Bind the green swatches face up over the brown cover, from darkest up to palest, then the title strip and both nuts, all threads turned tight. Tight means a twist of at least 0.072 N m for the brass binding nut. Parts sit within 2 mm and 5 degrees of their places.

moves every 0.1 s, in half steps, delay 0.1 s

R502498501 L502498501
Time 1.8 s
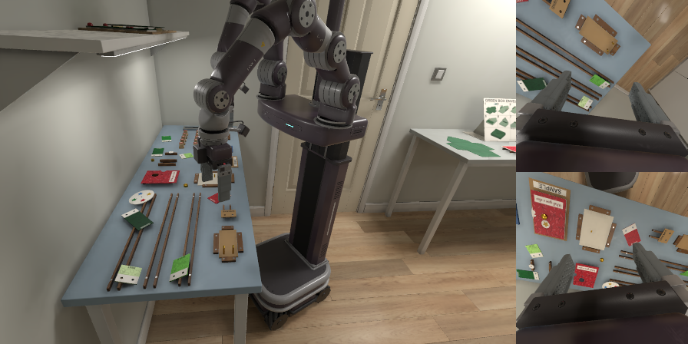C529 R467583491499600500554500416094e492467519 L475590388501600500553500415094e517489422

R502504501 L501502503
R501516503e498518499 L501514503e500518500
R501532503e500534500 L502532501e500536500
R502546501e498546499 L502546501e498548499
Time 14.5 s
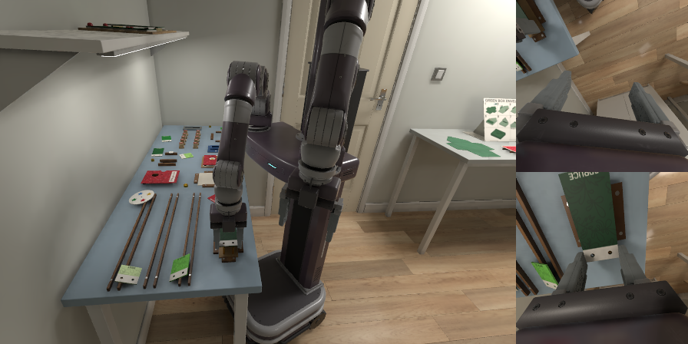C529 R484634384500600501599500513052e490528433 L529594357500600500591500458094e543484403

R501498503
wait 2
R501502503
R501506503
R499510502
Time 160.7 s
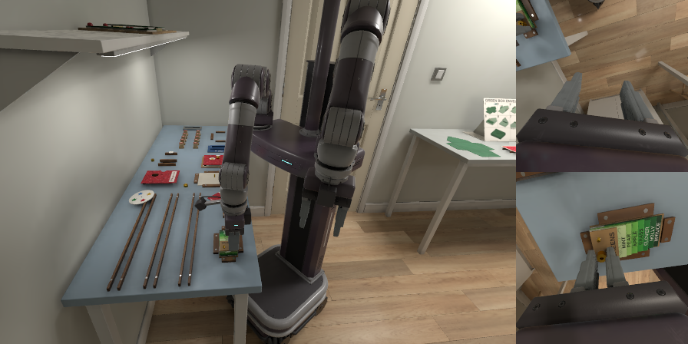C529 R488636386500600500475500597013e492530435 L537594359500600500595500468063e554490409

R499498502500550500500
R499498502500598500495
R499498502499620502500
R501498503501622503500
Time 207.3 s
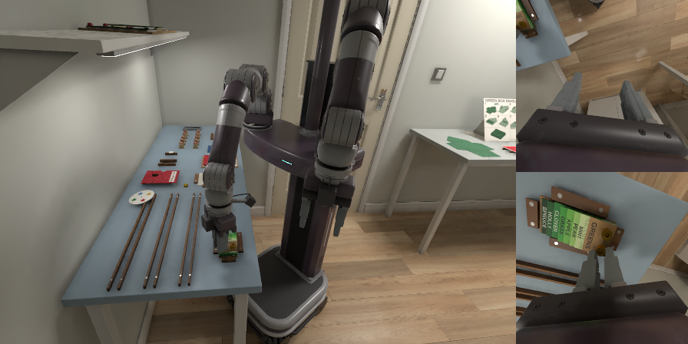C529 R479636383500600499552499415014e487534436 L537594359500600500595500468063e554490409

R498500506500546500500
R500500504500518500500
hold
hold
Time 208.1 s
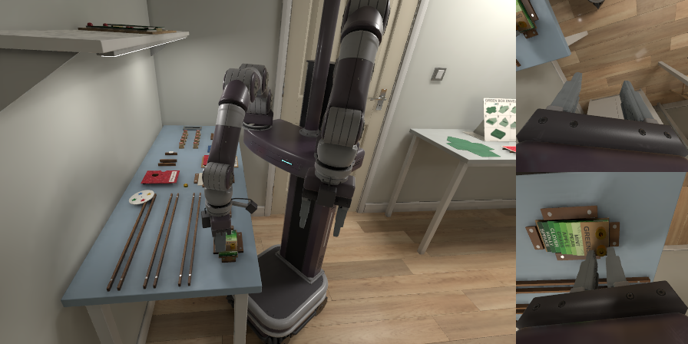C529 R478636384500600500527500404018e487533436 L537594359500600500595500468063e554490409

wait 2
R502490501
R502482501
R501468503
R501454506500500500540
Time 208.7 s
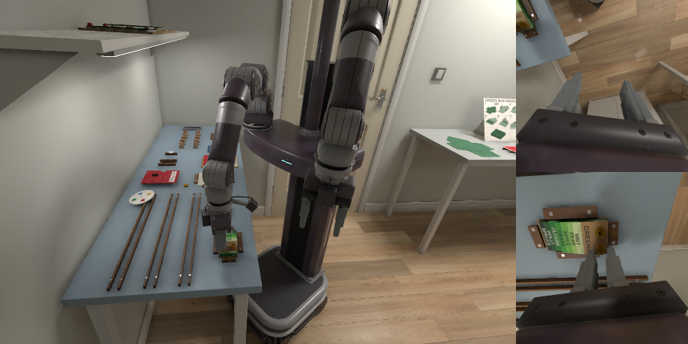C529 R478634384500600500527500404018e487532436 L537594359500600500595500468063e554490409

R503442518500500500540
R506434532500500500540
R507432545500500500536
R509434549
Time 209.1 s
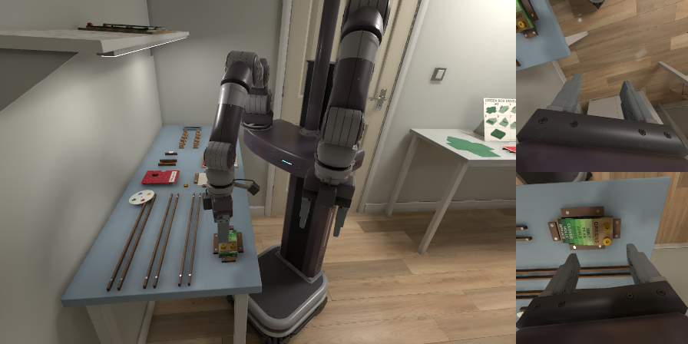C529 R479622388500600499527499404090e488522441 L537594359500600500595500468063e554490409

R506444539
R504456527
R503472514
R501482506
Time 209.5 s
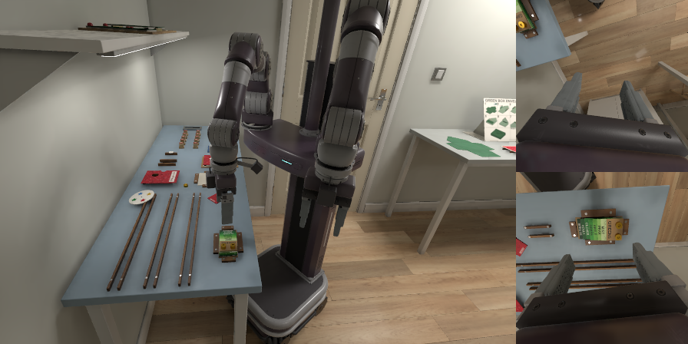C529 R480611395500600499527499404094e489511448 L537594359500600500595500468063e554490409

R500490504
hold
hold
hold
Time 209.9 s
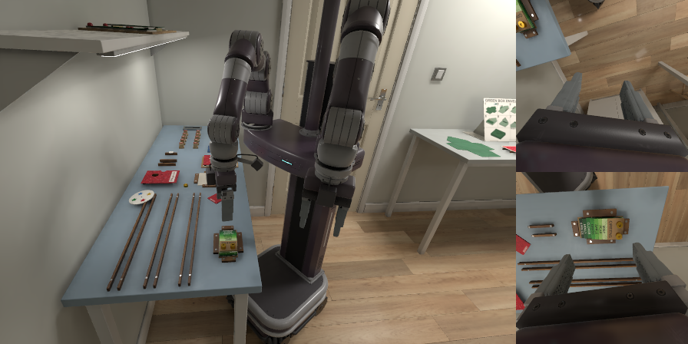C529 R480610395500600499527499404094e490510449 L537594359500600500595500468063e554490409

hold
hold
hold
hold
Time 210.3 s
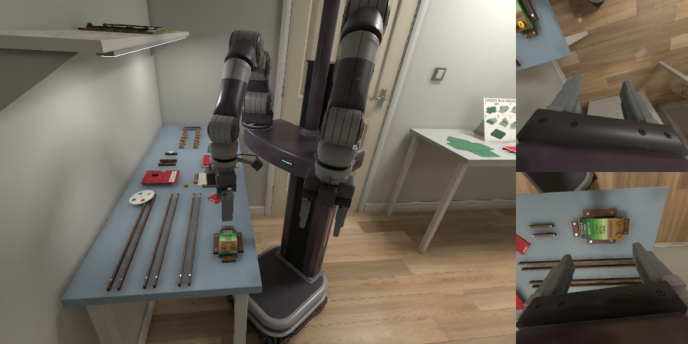C529 R480610395500600499527500404094e490510449 L537594359500600500595500468063e554490409

R501498503
hold
hold
hold
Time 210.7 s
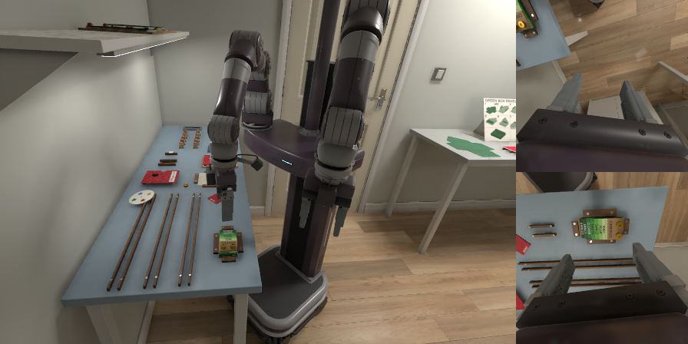C529 R480610395500600499527500404094e490510449 L537594359500600500595500468063e554490409

done
